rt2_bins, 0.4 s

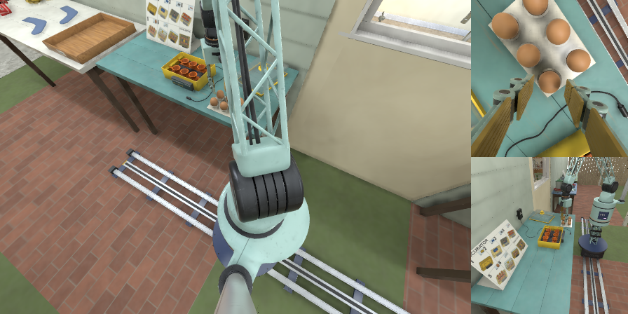R 491 -504 83, -1 0 -100, 69 72 0, 56. Base. Camera 13 153 736, 24 -43 -87, -87 -50 0

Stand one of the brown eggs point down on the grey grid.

0 128 128 106 128 128 128 174 128 128 128
